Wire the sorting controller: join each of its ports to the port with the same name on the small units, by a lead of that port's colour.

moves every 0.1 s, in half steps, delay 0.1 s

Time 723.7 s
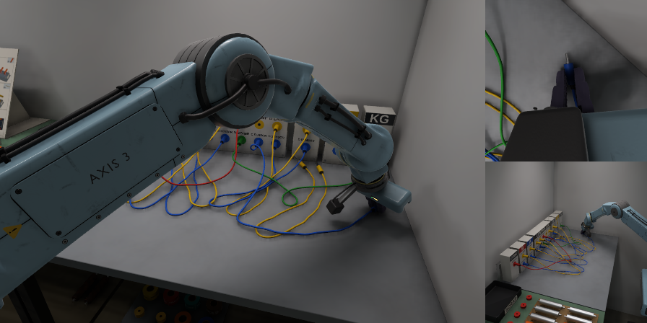C528 R580598392541587529558500418011e498518338

hold
R496492497
R491480494
R485468490
R483464489
R485470490
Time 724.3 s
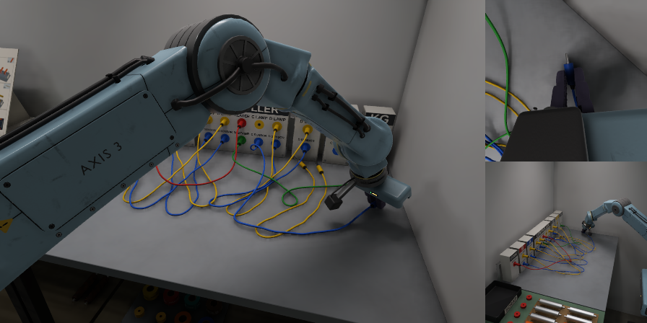C528 R578594390541586529558500418011e496513337

R491480492
R496488497
R498496500
hold
hold
hold
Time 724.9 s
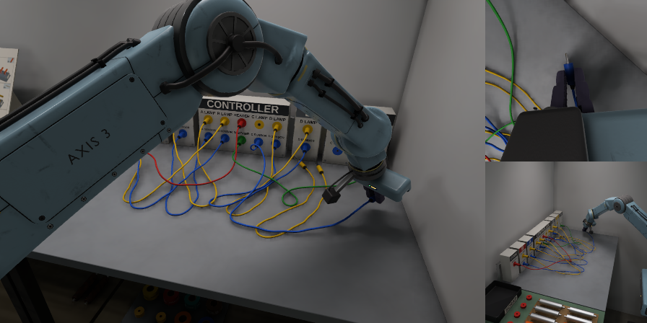C528 R576590389541587529558500418011e494508335

B500498500
B500495500
B501493500
B501493500
B500493500
hold
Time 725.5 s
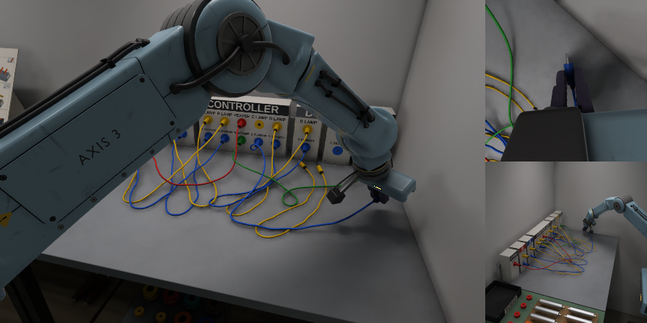C528 R578590388541587529558500418011e497508335

hold
B500499500
hold
B500497500
B500496500
